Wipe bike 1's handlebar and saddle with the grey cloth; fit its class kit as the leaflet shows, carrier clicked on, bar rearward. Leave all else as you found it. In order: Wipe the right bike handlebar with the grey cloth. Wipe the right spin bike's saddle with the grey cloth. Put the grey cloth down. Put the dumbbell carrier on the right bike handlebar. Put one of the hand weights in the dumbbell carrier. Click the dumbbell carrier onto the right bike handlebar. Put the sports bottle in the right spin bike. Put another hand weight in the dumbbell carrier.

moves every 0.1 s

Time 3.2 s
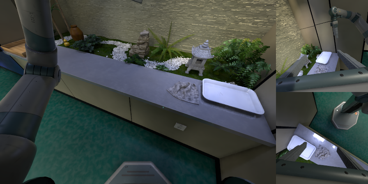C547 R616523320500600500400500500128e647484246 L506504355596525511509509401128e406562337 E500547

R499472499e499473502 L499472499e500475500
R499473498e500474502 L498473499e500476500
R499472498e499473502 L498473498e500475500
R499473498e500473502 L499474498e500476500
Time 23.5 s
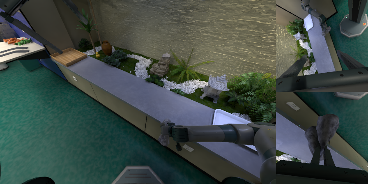C547 R553685332497587550400499496013e639608290 L445534349551585515437548439128e366541309 E500547

R436502470501481500500e464527517 L444522496518512522500e467484457
R436501469502481500500e461527517 L445521496518512522500e469487455
R436500470502481501500e458526516 L445520496518512522500e471493457
R437500470502481501500e457524516 L445520497518512522500e474502460
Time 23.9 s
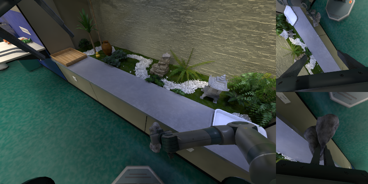C547 R531685322487586550403500475012e626618296 L426541348532591528418541459128e355536294 E500547

R437501470501481500500e454524515 L445520498518513522500
R437501470501481500500e451523515 L446520498518513522500
R440501471501482500500e452520513 L449518497517512521500
R458500479501487501500e466512509 L464511497512508515500
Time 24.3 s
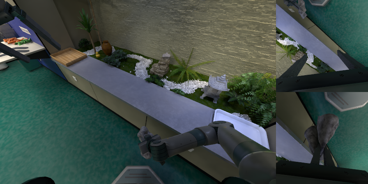C547 R511686312477585547410500456012e610626300 L408548348515589543406526479128e347540280 E500547

R477499488e482505505 L481505497
hold
hold
hold
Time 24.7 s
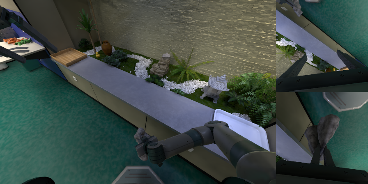C547 R507686311475585547412500453012e606628301 L405549348512588545404522482128e345541276 E500547

hold
hold
hold
R501500498 L502498498
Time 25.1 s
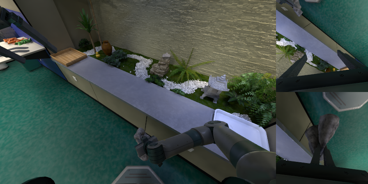C547 R507686311475585547412500453012e606628302 L405549348512588545404522482128e345541276 E500547

R502500498 L503497498
hold
hold
L501499498
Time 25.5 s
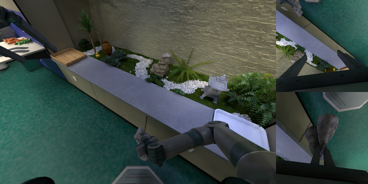C547 R508686310475585547412500453012e606628301 L406549348512588545404522482128e345541276 E500547

hold
hold
hold
hold
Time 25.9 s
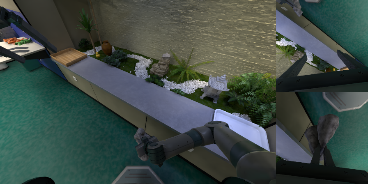C547 R508686310475585547412500453012e606628301 L405549347512588545404522482128e345541276 E500547

hold
hold
hold
hold
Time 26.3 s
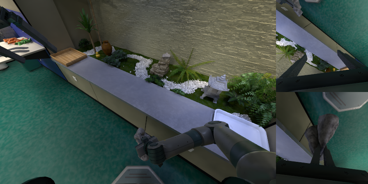C547 R508686310475585547412500453012e606628301 L405549347512588545404522482128e345541276 E500547

hold
hold
hold
hold
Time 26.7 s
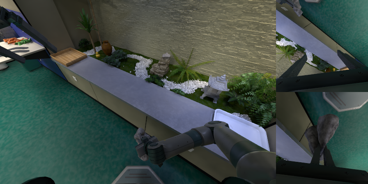C547 R508686310475585547412500453012e606628301 L405549347512588545404522482128e345541276 E500547

hold
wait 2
B499501501
B497503505
B495507510
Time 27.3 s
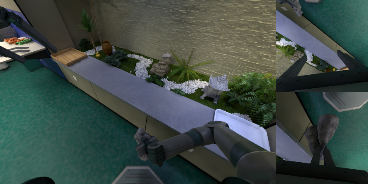C547 R507686310475585547412500453012e606628301 L405549347512589545404522482128e345541275 E500547

B492510515
B490513520
B487517525
B485520530
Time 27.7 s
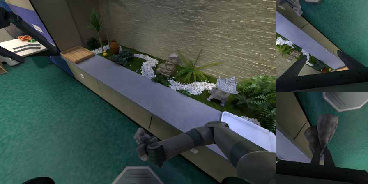C547 R507686310475585547412500453012e604628301 L405549347512588545404522482128e343541273 E500547

B482522535
B480525539
B478528543
R500499499 B475530547
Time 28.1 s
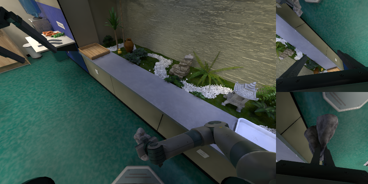C547 R507686310475585547412500453012e606628301 L405549347512588545404522482128e345541275 E500547

B473533551
R500499499501499499500 B471536555
B469538559
B466539563
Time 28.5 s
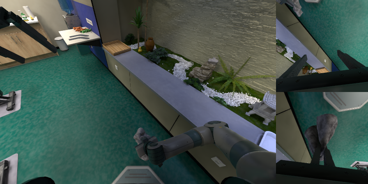C547 R507686310475585547412500453012e606628301 L405549347512589545404522482128e345541275 E500547

B465541566
B463544569
B461546572
B460547574
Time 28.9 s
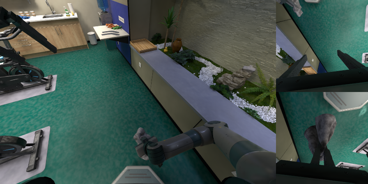C547 R507686310475585547412501453012e606628301 L405549347512589545404522482128e345541275 E500547

B459548577
B457549579
B456550580
B455551582
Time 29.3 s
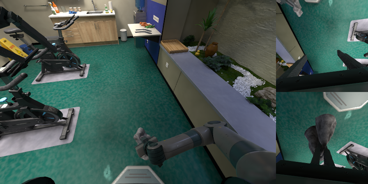C547 R508686310475585547412501453012e606628301 L406549347512588545404522482128e346541275 E500547

B455552584
B454553584
B454553585
B453553586
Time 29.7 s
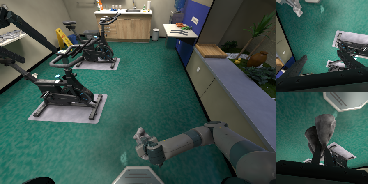C547 R508686310475585547412501453012e600628302 L406549347512588545404522482128e341541267 E500547

B453553586
B453553585
B454553585
B454553584
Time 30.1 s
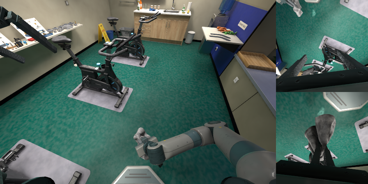C547 R508686310475585547412501453012e606628301 L406549347512588545404522482128e346541275 E500547

B455552583
B455551582
B456550581
B458549579
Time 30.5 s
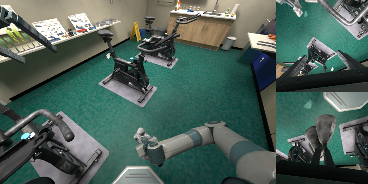C547 R508686310476585547412501453012e606628301 L406549347512588545404522482128e346541275 E500547

B459548577
B460547574
B461545571
B463543569
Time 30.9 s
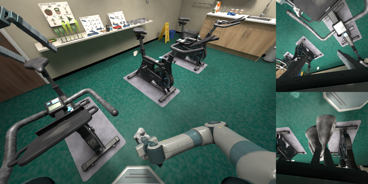C547 R508686310476585547412501453012e607628301 L406549347512588545404522482128e346541275 E500547

B465541566
B467540562
B469538559
B471535556
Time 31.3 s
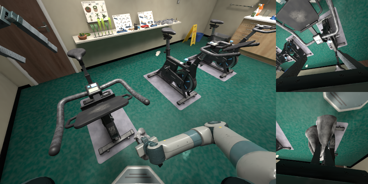C547 R508686311475585547412501453012e602628302 L406549347512588545404522482128e343541271 E500547

R501499499 B473532552
B475530547
B478528543
B480525538
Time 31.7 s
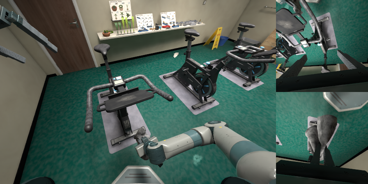C547 R508686311475585547412501453012e606628302 L406549348512588545404522482128e346541276 E500547

B482522534
B485519530
B488516525
B490513520
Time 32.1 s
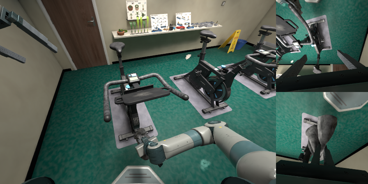C547 R508686311475585547412501453012e607628302 L406549348512588545404522482128e346541276 E500547

B492510515
B495507510
B497504505
hold
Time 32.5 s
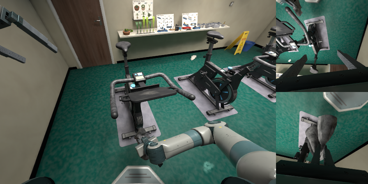C547 R508686311475585547412501453012e607628302 L406549348512588545404522482128e346541276 E500547

hold
hold
hold
hold
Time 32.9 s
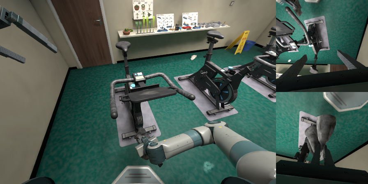C547 R507686311475585547412501453012e606628301 L405549348512588545404522482128e345541276 E500547

hold
hold
hold
hold
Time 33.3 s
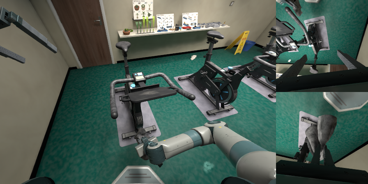C547 R508686311475585547412501453012e606628301 L405549348512588545404522482128e345541276 E500547

R495488501509498501500
R488476503519496503500
R483466504526495504500e483513494
R482463504528496505500e481513495
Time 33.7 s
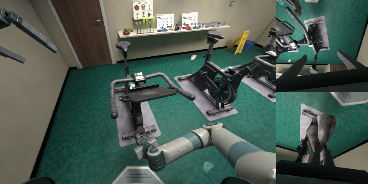C547 R504680312472576559413506450012e603630300 L405549347512588545404522482128e345541276 E500547

R481461503529496505500e480512497
R481461503529495505500e480511495
R481461502529495504500e485515487
R482461502529495504500e489516482
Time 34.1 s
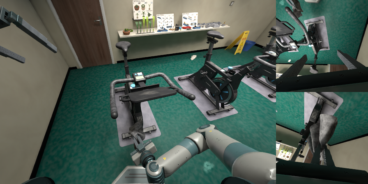C547 R499669313466555576415516450012e597635298 L405549348512588545404522482128e345541276 E500547

R482460500530495505500e493517477
R482460500530495505500e493514480
R482460499530495505500e490509489
R482459499530496504500e486504501
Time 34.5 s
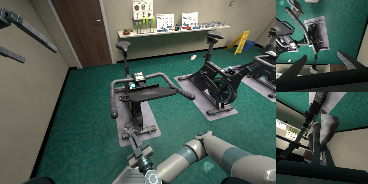C547 R491655314459521588416529454012e595640292 L406549348512588545404522482128e345541276 E500547

R482460498529496504500e484501507
R483459498529495504500e488501503
R484459497529495504500e493502499
R486459496528495504500e494500503
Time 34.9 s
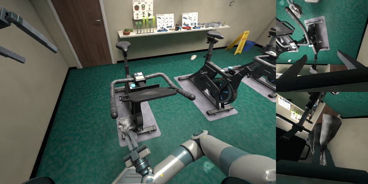C547 R485641313454490588417539461012e591640293 L406549348512588545404522482128e346541276 E500547

R489458496523497503500e492497508
R491456497516498502500e490494513
R494453498509499501500e491493514
R497451498e493493513
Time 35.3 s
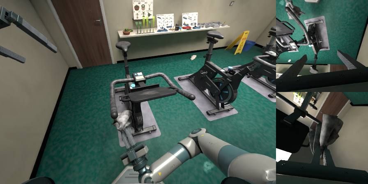C547 R482627313452470582417544467012e589639296 L406549348512588545404522482128e346541276 E500547

R500450498e493493512
R501453499e492493512
R501466499e493495509
R501481499e495497505
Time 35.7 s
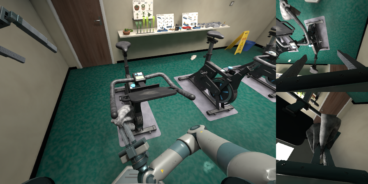C547 R481613312451471582417545467012e587637299 L406549348512588545404522482128e346541276 E500547

hold
hold
hold
hold
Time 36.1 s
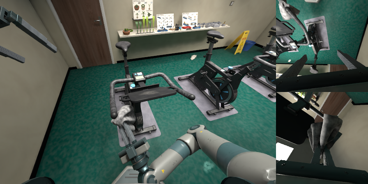C547 R482612312452471583417546467012e587637299 L405549347512588545404522482128e345541276 E500547

hold
hold
R495501515
R491510529e501488515
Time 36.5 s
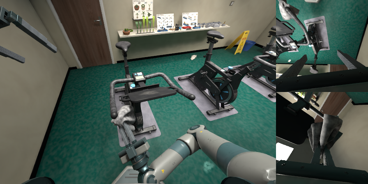C547 R481612312452471582417545467012e587637299 L405549347512588545404522482128e345541276 E500547

R487518543e500485519
R483523554e496484520
R481525556e493486519
R480525553499500500500e490488516
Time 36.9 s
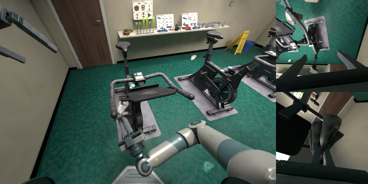C547 R478619326452468581416544468012e587633305 L405549348512588545404522482128e345541277 E500547

R481524549500500502500e487491514
R481523548501499505500e484493512
R481522548502498507500e481495511
R481522550502497508500e478496510
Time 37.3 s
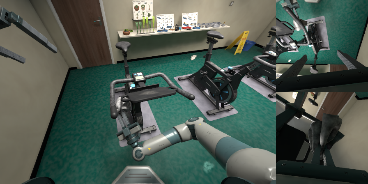C547 R472628341453463580414540468012e583631309 L405549348512588545404522482128e345541276 E500547

R480520551502497509500e474496510
R480516552502497509500e470496510
R480510551502497509500e468495510
R480505551502497509500e466494511
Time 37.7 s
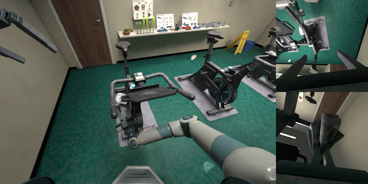C547 R467634356454455577412532466012e575630311 L405549348512588545404522482128e345541276 E500547

R481501549502497509500e465493510
R482498547502497509500e464492509
R483495548501497509500e465492508
R485494547499498509500e466492507
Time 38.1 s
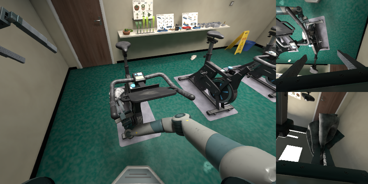C547 R462637370457448574410524464012e564629313 L405549347512588545404522482128e345541276 E500547

R487493547496499510500e467492506
R489493547494500510500e467492505
R490492547493501510500e465491504
R492492547493501510500
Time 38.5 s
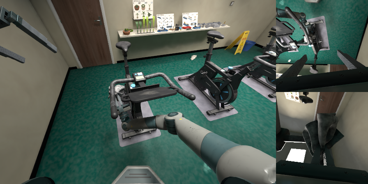C547 R459637382460447575409515462012e554627313 L406549347512588545404522482128e346541276 E500547

R501492546493501510500
R512492543493501510500
R526492537494502509500
R537493530495503508500
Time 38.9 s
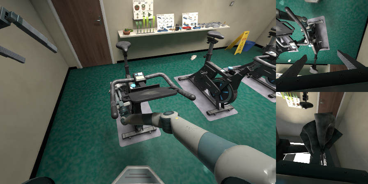C547 R460637396466449579408502462012e550625314 L406549347512588545404522482128e346541276 E500547

R545493523496504506500
R548493518498505504500
R551493515499506503500e531496507
R552492513499507502500e531495506
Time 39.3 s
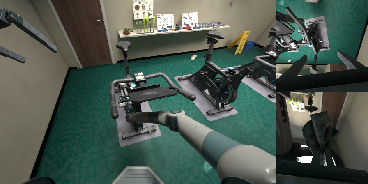C547 R473637401470452582407498464012e560625316 L406549347512588545404522482128e346541276 E500547

R552492513499507502500e531495505
R550492513500507501500
R539492511
R528492507
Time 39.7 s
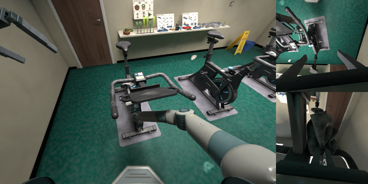C547 R486637404473454585405499469012e571624317 L406549347512588545404522482128e346541275 E500547

R529497499501502502500
R539503492501500502500
R549509485502499501500
R551513482502497500500e539501492
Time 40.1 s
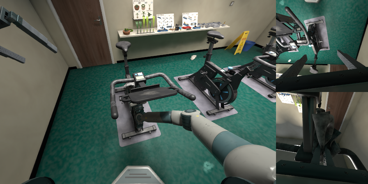C547 R493638403473454584405499469012e580624315 L406549347512588545404522482128e346541275 E500547

R549512487502497500500e537498493
R548508496501498500500e533494496
R540501508500497500500e527490501
R534494518500496500500e521486506
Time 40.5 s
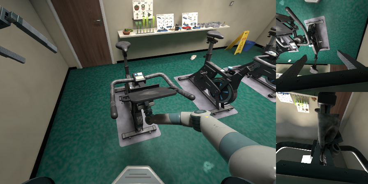C547 R509642400468453582407500464012e591622314 L406549347512588545404522482128e345541275 E500547

R529488526500496500500e517483509
R529485531500496501500e514481511
R531481536500497501500e511480512
R535477542500499502500
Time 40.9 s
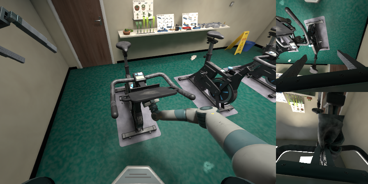C547 R515641405461454579410502456013e598616317 L406549347512588545404522482128e346541276 E500547

R532477541
R523479536
hold
hold
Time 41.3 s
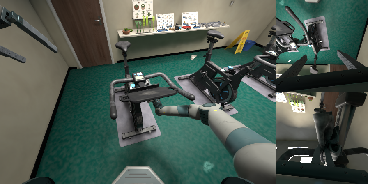C547 R522638413460454579410502456012e598613318 L406549347512589545404522482128e345541275 E500547

hold
hold
hold
hold
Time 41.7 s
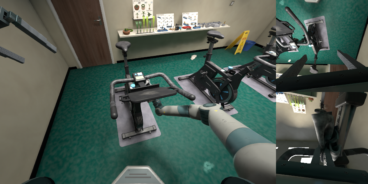C547 R522638413461455580410501456012e599613318 L405549347512588545404522482128e345541275 E500547

R515487509503500502500
R527487513504500501500
R540487517504499500500
R547488520504500501500
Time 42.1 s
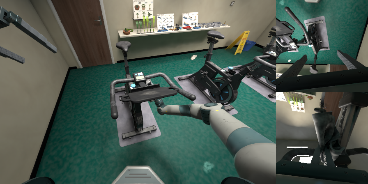C547 R527638415457454578411504454012e601612318 L406549347512588545404522482128e346541275 E500547

R551489520504500501500
R551489520504500501500
R550489517504501501500
R549489513e507493501
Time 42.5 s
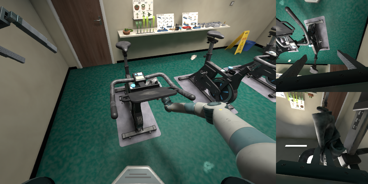C547 R541638420455452575413508452012e604610318 L406549347512588545404522482128e345541275 E500547

R548490505
R547490495501503503500
R541491482
R535492472501503504500
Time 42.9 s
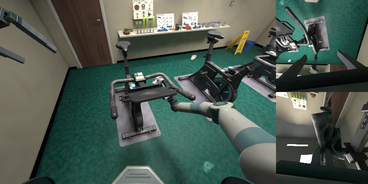C547 R553637419456452575412508453012e611607316 L406549347512588545404522482128e346541275 E500547

R531492464501503504500
R529492460
R527492457501502505500
R525492455500502506500e530495478
